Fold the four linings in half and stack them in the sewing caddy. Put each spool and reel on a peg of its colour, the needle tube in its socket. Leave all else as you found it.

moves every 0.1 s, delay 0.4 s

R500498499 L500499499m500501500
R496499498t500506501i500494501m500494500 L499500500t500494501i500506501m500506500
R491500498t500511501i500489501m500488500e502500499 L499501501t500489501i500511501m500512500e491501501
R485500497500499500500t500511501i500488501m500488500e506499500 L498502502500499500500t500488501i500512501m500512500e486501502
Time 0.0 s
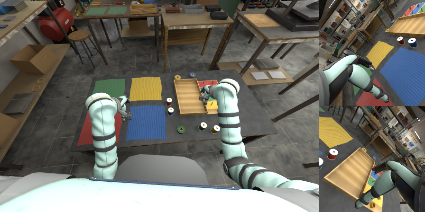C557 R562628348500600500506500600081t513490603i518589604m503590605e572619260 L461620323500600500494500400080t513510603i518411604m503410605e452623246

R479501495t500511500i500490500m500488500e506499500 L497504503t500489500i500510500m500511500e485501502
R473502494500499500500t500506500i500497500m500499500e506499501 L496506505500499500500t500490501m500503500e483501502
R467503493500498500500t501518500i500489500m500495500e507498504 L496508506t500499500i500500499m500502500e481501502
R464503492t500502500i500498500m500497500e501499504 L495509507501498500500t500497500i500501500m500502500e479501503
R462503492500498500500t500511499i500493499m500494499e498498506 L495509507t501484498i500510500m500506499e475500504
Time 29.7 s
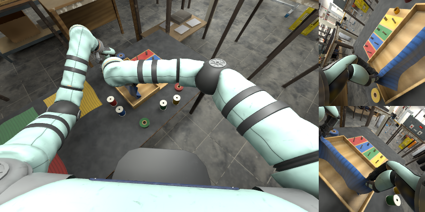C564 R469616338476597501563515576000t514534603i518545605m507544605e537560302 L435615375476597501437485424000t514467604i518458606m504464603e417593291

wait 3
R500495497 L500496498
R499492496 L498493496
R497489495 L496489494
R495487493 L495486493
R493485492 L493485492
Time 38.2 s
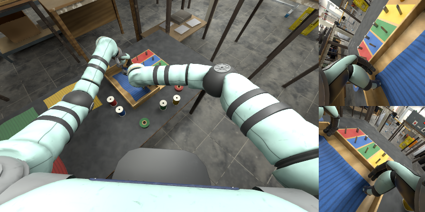C564 R482632350476597502563515576026t513520605i518559605m503559605e544565302 L448632387475597501437485424026t512480605i518441605m503441605e430589298

R496473495 L496474494
R497479495 L497478495
R498485496 L498484496
R499491497 L499491497
R500495498 L500495498
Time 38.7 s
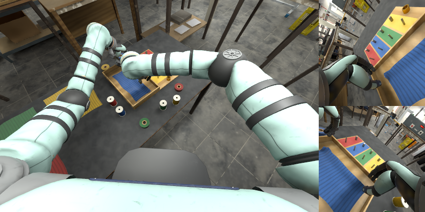C564 R480617348476597502563515576026t513520605i518559605m503559605e545556305 L446617385476597502437485424026t512480605i517441605m503441605e427588298

hold
hold
hold
R505498501500499500500t500494500i500505500m500505500 L503498499500499499500t500506500i500495500m500495500
R509498503500498499500t500489500i500511500m500510500 L506498499501498499500t500511500i500489500m500489500
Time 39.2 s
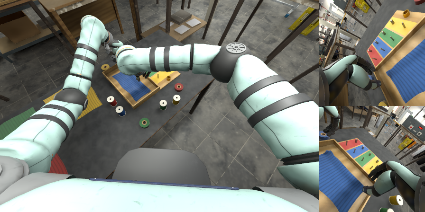C564 R479612347476597501563515576026t513520605i518559605m503559605e545552305 L445612384476597501437485424026t512480605i517441605m503441605e425587299

R514497505500497499500t500487500i500512500m500512500 L509497500501497499500t500512500i500488500m500488500
R517497506501496499500t500491500 L510497500500496499500
R521497508501494498500 L512496500501494498500
R525497510501493497500 L515496500501493497500
R528496513501492497500 L518496500501492497500
R531496515501491497500 L520495500501491497500
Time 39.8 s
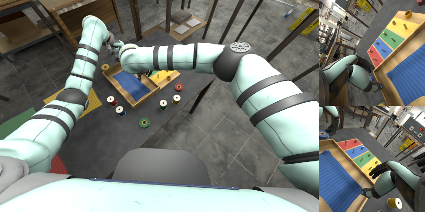C564 R482612348477597501561514578044t512511605i518568606m503568606e548552306 L447612384477597501439486422045t512489605i518431606m503431605e427587299

R532496515501491497500 L521495499501491497500
R532496516501491496500 L521496499501491497500
R532495516501491496500 L522496499501491496500
R531496516501491497500 L522495499502491496500
R531496517501491497500 L523495499502491497500
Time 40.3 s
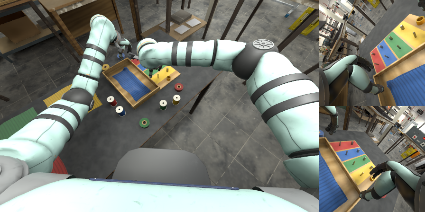C564 R496611355482598500550510586053t512507605i518571606m503572606e561552307 L456611385482598499450490414052t512493605i518428605m503428605e431588299

R531496517501491496500 L523495499501491497500
R530496517501491496500 L523496499501491497500
R529496517501491497500 L523496498501491496500
R528496516501491497500 L523496498501491496500e510495503
R528495516501491497500 L523496498501491497500e506492505
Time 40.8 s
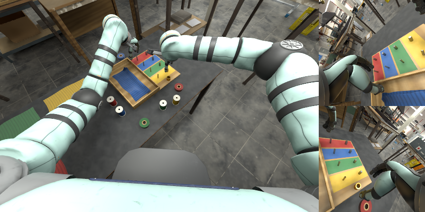C564 R513610365488599499534505594053t512507605i518571606m503572606e575551305 L468609385489599499466495406052t512493605i518428605m503428605e438588300

R525496515501492497500 L520496498501492497500e504491506
R521497513501493497500 L518496499501493497500e504491505
R517497511501494498500 L515496499501494497500e504492505
R514497508501495498500 L513497498501495498500e504494504
R510497506501496498500 L510497498501496499500e503494504
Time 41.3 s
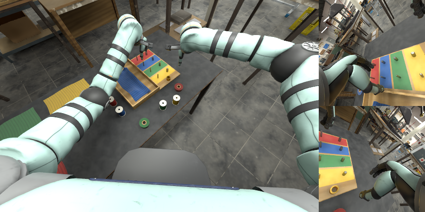C564 R530608375495600499518502598053t512507605i518571606m503572606e584551303 L481608385495600499482498402052t512493605i518428605m503428605e445587301

R507497504 L506498498500498499500e502494503
R504497501501499500500 L503498498500499499500e501496502
R501498499
hold
R499498499
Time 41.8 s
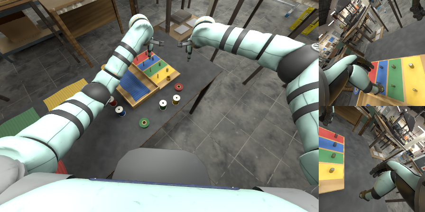C564 R539607381500600500507500600053t512507605i518571606m503572606e587551302 L489607385499600500494500400052t512493605i518428605m503428605e446584303

hold
hold
R499498498
R498498498 L498499498
hold
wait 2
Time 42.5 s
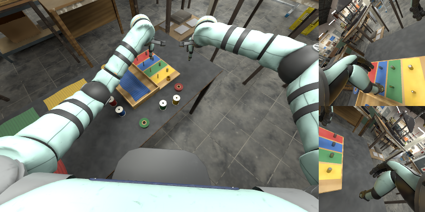C564 R540607382500600500506500600053t512507605i518571606m503572606e587551302 L490607385500600500494500400052t512493605i518428605m503428605e446583303

B500501503
L500498499 B499502510
B498504521
B497507533
B496510544
B494512553
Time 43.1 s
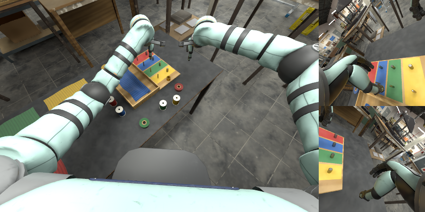C564 R540607382500600500506500600053t512507605i518571606m503572606e587551302 L490607384500600500494500400052t512493605i518428605m503428605e446584303

B494513560
R499498498 B493514567
B492515572
B492516576
B492516577
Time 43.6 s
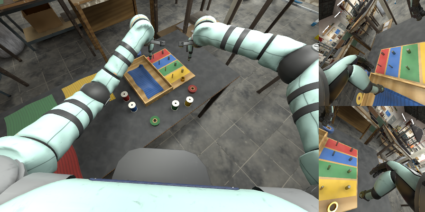C564 R539607381499600500506500600053t512507605i518571606m503572606e587551301 L489607384500600500494500400052t512493605i518428605m503428605e446583302

B492516576
B493516574
B493515569
B493514563
R501498498500500500500 B494512556
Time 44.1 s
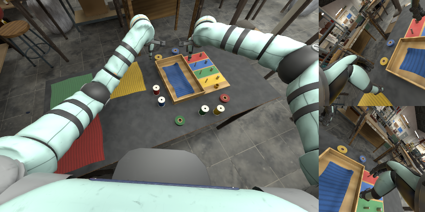C564 R539607382500600500506500600053t512507605i518571606m503572606e583551304 L490607384500600500494500400052t512493605i518428605m503428605e442583301

B495510547
B496508537
B498506527
B499503516
hold
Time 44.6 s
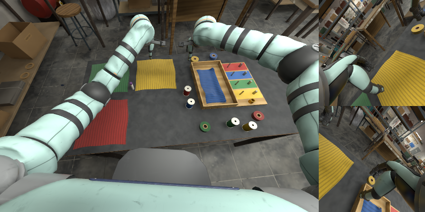C564 R540607382500600500506500600053t512507605i518571606m503572606e588551302 L490607384500600500494500400052t512493605i518428605m503428605e447583303

hold
hold
hold
hold
hold
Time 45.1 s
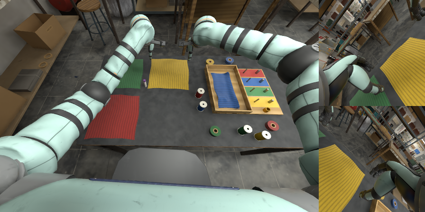C564 R540607382500600500506500600053t512507605i518571606m503572606e587551302 L490607385500600500494500400052t512493605i518428605m503428605e447583303

R499504499e498513501 L499504499e505506500
R500513499e500530502 L500513499e510519499
R501522499499500500500e502542503 L500522499499500500500e512530499
R500526500e502546503 L500526500e513535499
R499524500e502543504 L500523500e512534500
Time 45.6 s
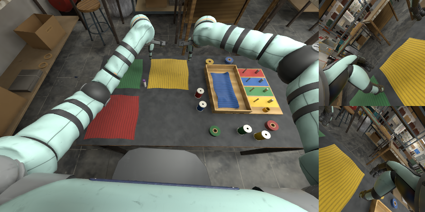C564 R540607382500600500506500600053t512507605i518571606m503572606e587551302 L490607385500600500494500400052t512493605i518428605m503428605e446583303

R499519498e503538504 L500519499e512532500
R500515498e503536504 L500515498e513531500
R500511498e502536505 L500511497e516530501
R499504498501500500500e501530505 L499503498501500501500e519524501
R499497499e498516502 L499497499e514510500
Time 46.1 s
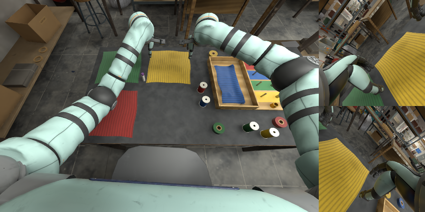C567 R539609376500600499505501600053t512507605i518571606m503572606e588561297 L489609379500600499494499400052t512493605i518428605m503428605e451589296

Re496504500 L500495498501500500500
hold
R499500497
hold
R500502500 L500502501
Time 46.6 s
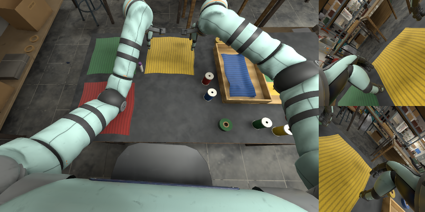C570 R539602369499600500505500600053t512507605i518571606m503572606e590565292 L489602372500600500494500400052t512493605i518428605m503428605e459591288

R500504501 L500504501
R499507501 L500507501e491500504
R499511502 L499511502e485499506
R499513503500500499500 L498514503e484498506
R500514503 L499515503e484497506
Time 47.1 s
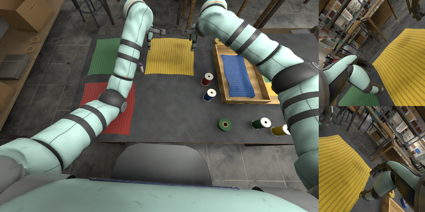C570 R539603370499600500505500600053t512507605i518571606m503572606e590566292 L489603373500600500494500400052t512493605i518428605m503428605e459591289

R500514502 L499515502e485497506
R499514502 L499513502500499500500e487496506
R500512502 L499512502e490495506
R500511502 L499511502e492495505
R499509502 L500509502e494496504
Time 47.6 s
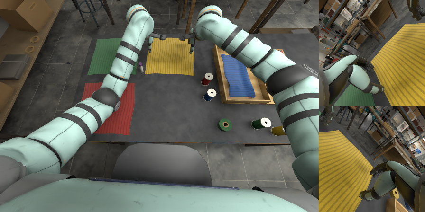C570 R539610372500600500506500600053t512507605i518571606m503572606e588568292 L489610375500600500494500400052t512493605i518428605m503428605e453591291

R499508501 L500508501e496496504
R500507501 L499507501e496496504
R500505501 L500505501e497495504
R500504500 L500504500e498496504
R500503499 L499503500
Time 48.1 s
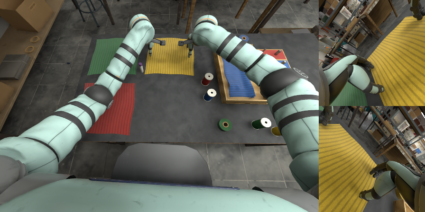C570 R539617374500600500505500600053t512507605i518571606m503572606e585571292 L489617376499600500495500400052t512493605i518428605m503428605e447590293

R500503499
Rm501500500
Lt500501500
Ri500501500
hold
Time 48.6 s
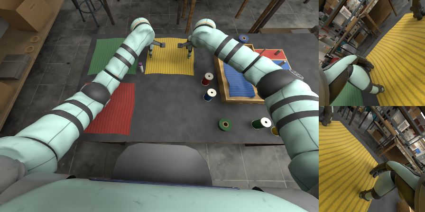C570 R539620375500600500506500600052t512507605i518572606m503572605e584572293 L489620378500600500495500400052t512493605i518428605m503428605e445589294

Rt500505500i500496500m500495500 Lt500495500i500505500m500505500
hold
Ri500495500
Rt500501500m500495500 Li500505500m500505500
L499503499499500500500t501500500m500505500
Rt500501500i500495500m500495500 Li500505500m500505500
Rt500501500 Lm500505500
Rt500501500m500495500 Li500505500m500505500
Ri500500499m500500501 Lm500501500
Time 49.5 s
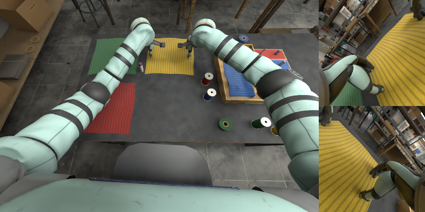C570 R539620375500600500506500600051t512506605i518570605m503569605e584572293 L489620378500600500495500400049t512493605i518431605m503432605e445588295

Rt501515499i500492499m500496499 Lt500499500i500505500
Rt502529495i499483497m500490498
Rt503539490i499477495m500485497 Lt500492500m500503500
Rt504538489i499481495m500486497 Lt501478497i500514497m500508498
Rt503525490i500485495m501487497 Lt503465492i499523495m500513497
Ri500488496m501488498 Lt503463489i499525493m500514497
Rt502515493i500486495m500490499 Lt503469488i499518494m500512497
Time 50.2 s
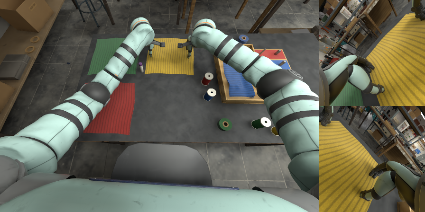C570 R539620375500600500505500600040t512510604i518561604m503565604e584572293 L489620378500600501495501400048t513493604i518432606m503433605e445588295

R499500499t502516492i499484494m500493499 L500500499t502484493i500512496m500512498
Rt502518491i499483493m500493498 Lt502484493i500514496m501510499
Rt502519490i500482493m500493498 Lt502483492i500515495m501507500
Rt503520490i502481492 Lt502481490i499517493m500506499
Rt503521489i500480491m500492497 Lt502479489i500519492m500507498
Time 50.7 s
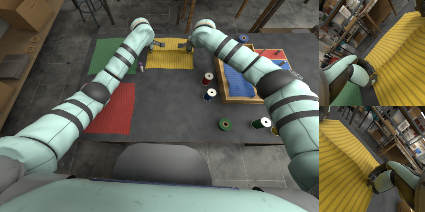C570 R539621375500600500506500600000t515538599i518548602m504547602e584572292 L489621378500600500495500400001t514464599i517452601m503447602e445588294

Ri499479491m501492497 Lt502479488i498520491
Rt503522488i500479490 Lt502478488i497520491m500506498
Rt503523487m501492496 Lt503477487i498521490m500506497
Ri498479489m500491496 Li498521490
Lt503476486i498522489m501506497
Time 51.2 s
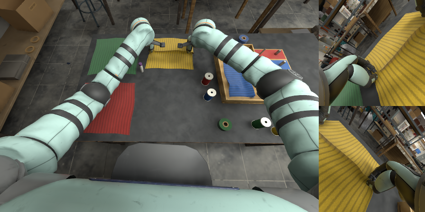C570 R539620375500600500506500600000t514537600i516548604m503544603e584572293 L489621378500600500495500400000t515463601i519453603m504458602e445588294

Rt503524487i498478489
Lt503475486i498522489m501506497
Rt503524486 Lm500507497
Rt503525486i497477489m503492496 Li498523489
Lt503474485
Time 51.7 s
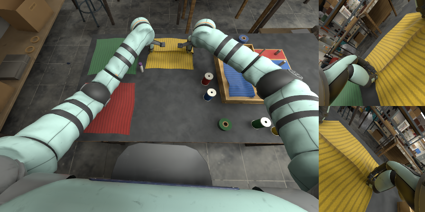C570 R539620375500600500506500600000t514537601i518547604m502542603e584572293 L489620378500600500495500400000t514464601i518454604m503460602e445588295

Ri497477488m501491495 Li498524488m502506498
Rm499490495 Li498524487m502506497
Rt503526485 Lt503473484
Ri497476488 Li498525487m502506496
hold
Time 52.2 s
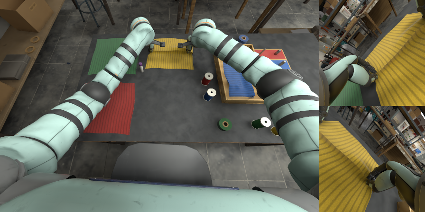C570 R539620375500600500506500600000t515537602i519547605m506543604e584572293 L489620378500600500495500400000t514463602i518454605m503462602e445588295

R500502499t503527484i497476487 L499503498
R500500499i497475487 L499501498m502507497
R500497499m503491495 L499497498t503472484i497525487
R500493499 L499494499m502507496
R500489499 L499490499i497526486
R500486499i497475486m503491494 L500485498t503471483m502507496
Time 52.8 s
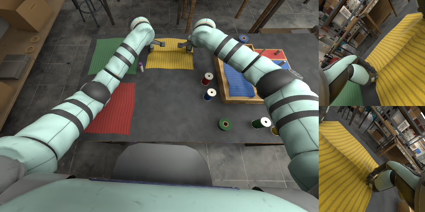C570 R539620375500600500506500600000t514537602i518546606m502541604e584572293 L489620378500600500495500400000t514463602i518455606m503462602e446588295

R500484498t504528483 L500483498
R500482498 L500481498m501508496
R500481499 L500480499t504472482i496527485
R500479499 L500479499
R499477499 L499477499m501509494
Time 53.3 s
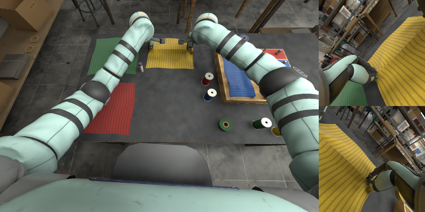C570 R539615375500600500506500600000t514538602i518546606m502540604e585571293 L489615377500600499495499400000t514461603i519455606m503464603e446588294

R499476499 L500476499
R500475499 L500475499
R500474498 L499475499
R500475498 L499475498
R499476499 L500476498
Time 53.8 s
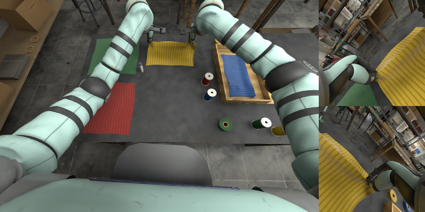C570 R539604375500600500506500600000t514538602i518546606m502540604e586566294 L489604378500600500495500400000t514462603i519455606m504463604e447585296

R499479499 L500479499
R499482499 L500483499
R500485499 L500485499
R500488499 L499488498
R500492499 L499492498
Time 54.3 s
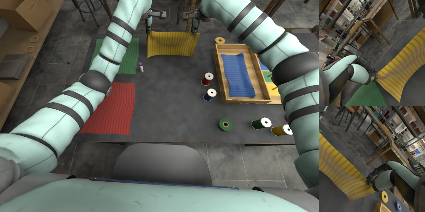C570 R539591375500600500505500600000t514538602i518546606m502540604e586560295 L489591377500600500495500400000t514462603i519455606m503464603e449580299

hold
L500498499
hold
hold
R499498498
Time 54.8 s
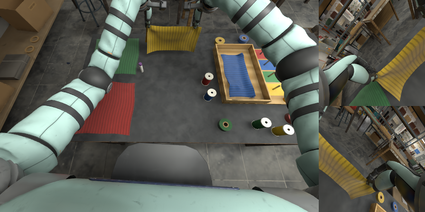C570 R539586375500600500505500600000t514538602i518546606m502540604e586557296 L489586377500600499495499400000t514462603i519455606m503464603e450577300

hold
hold
L499499498
hold
hold
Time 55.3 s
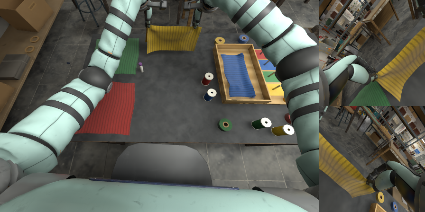C570 R539586375500600500505500600000t514538602i518546606m502540604e586557296 L489586378500600499495499400000t514462603i519455606m503464603e451577300

hold
L499498499
R500493498e497494499 L499492498501500500500e501493499
R500483498e493488497 L500482498e506484495
R500474497501500500500e489483494 L500474497e511475492
R499471497e487482494 L499472497501500500500e513471491
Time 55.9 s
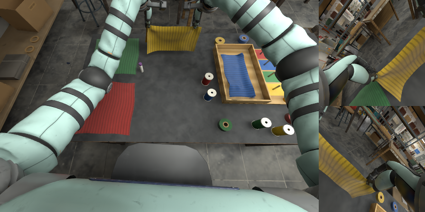C570 R539586375500600500505500600000t514538602i518546606m502540604e586557296 L489586377500600499495499400000t514462603i519455606m503464603e450577300

R499474498e486482494 L499474498e511470492
R499480499e487483494 L500480499e508471493
R500482500e486484494 L500483500e507472493
R500487500e486487493 L499486500499500500500e507473492
Re486492494 Le507479492
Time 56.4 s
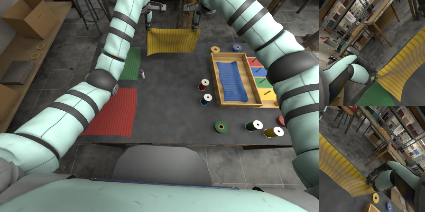C567 R539584380500600501505499600000t514538602i518546606m502540604e584560300 L489584383500600501495501400000t514462603i519455606m503464603e455578303

R499499499500500500500 L500499498
L500501499
R500500500500500499500
R500497499
hold
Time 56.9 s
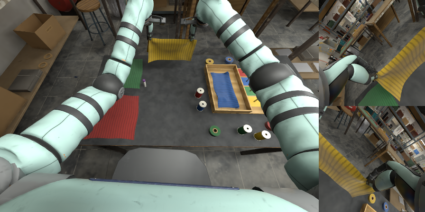C564 R539590387500600500505500600000t514538602i518546606m502540604e578565303 L489590390500600500495500400000t514462603i519455606m503464603e460577305

hold
R500497498
hold
hold
hold
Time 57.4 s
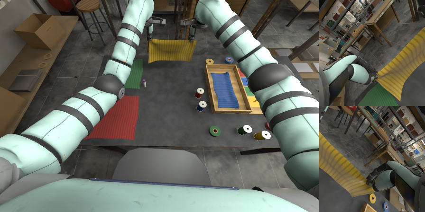C564 R539591386501600500505500600000t514538602i518546606m502540604e577565302 L489591389500600500495500400000t514462603i519455606m503464603e460576304

hold
hold
hold
hold
hold
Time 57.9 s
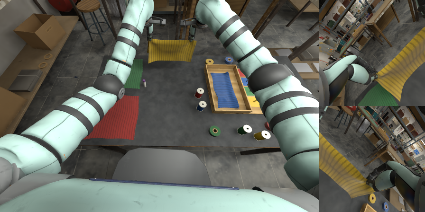C564 R539591387501600500505500600000t514538602i518546606m502540604e577565302 L490591389500600500495500400000t514462603i519455606m503464603e460576304

hold
hold
hold
hold
hold
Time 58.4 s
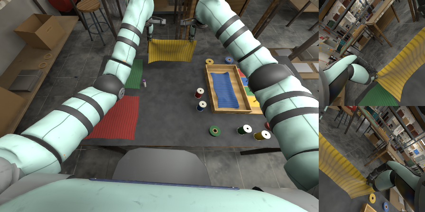C564 R539591387501600500505500600000t514538602i518546606m502540604e577565302 L490591389500600500495500400000t514462603i519455606m503464603e460576304

hold
hold
R497498496500501501500 L496498497500501500500
R493498493500502501500 L493498497500502501500
R489498491500503501500 L490499496500503501500e490501502
R487498489499504501500 L487499496500504501500e486502502
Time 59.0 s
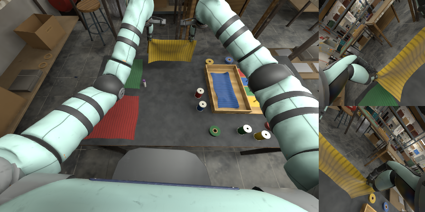C564 R539591387501600500505500600000t514538602i518546606m502540604e577565302 L490591389500600500495500400000t514462603i519455606m503464603e460576304

R483498486499505502500 L484499495499505501500e483502503
R480499484500505502500 L482499494499505502500e480502503
R477499481500506502500 L479499494499506502500e477503502
R475498479499507502500i497474486 L477498493499508502500e475502501
R472499478498508503500 L475499493499508503500e477503500
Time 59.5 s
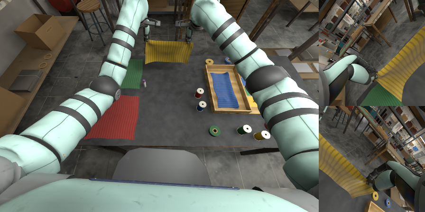C564 R534591383499600499511501599000t514538602i518546606m502540604e576566302 L485591388498600500490499401000t514462603i519456606m503464603e456578304

R470499477499509503500 L474498493499509503500m501508495
R469499476499509503500m503490495 L474499492499509503500
R469498476499509503500 L474499492499509503500
R469499476499508503500 L474499492499509503500
R468499476499508503500t504528483 L475499492499508503500
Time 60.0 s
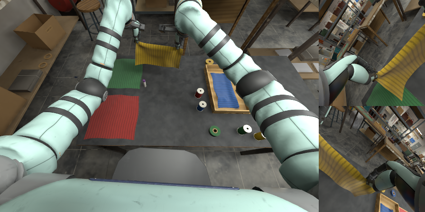C564 R521591372493600498524503597000t514538602i518546606m502540604e571570302 L472591385493600499476497403000t514462603i519456606m503464603e444581304

R468499476499509503500e480494502 L475499491499508503500
R468499476499509503500e485484505 L476499491499509503500
R469498477499509503500i497473486e485481506 L476499492498509503500
R469498477498509503500t504528483e483479506 L477498492499509503500
R469499477498509503500e481477505 L478499491499509503500
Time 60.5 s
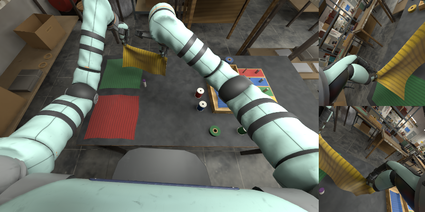C564 R503591360487599499539506592000t514538602i518546606m502540604e559574301 L458591382487599499460494408000t514461603i519456606m504464603e435584302

R468498477499508503500m503490494e480475504 L477499491499508503500
R469498478499508504500e479474502 L479499491499508503500
R473498481499508504500t504529482e479473501 L480498491499507503500
R476498482499507503500e479477499 L483498492499507503500
R479498484499506502500i497472485e479482497 L486499493499506502500
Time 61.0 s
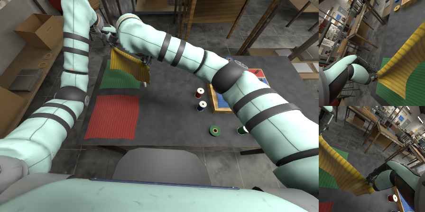C564 R484592348482598500554510583000t514538603i518546606m502540605e550564304 L444592378482598500445490417000t514461603i519455606m504463604e427585300

R481498487499504502500e482483496 L488499494499505502500
R485498489499504502500e485477496 L490498495499504502500
R489498491e487475496 L493499496499503501500
R493497493500502501500e490479496 L496498496500502501500
R497498496e494489498 L498498497
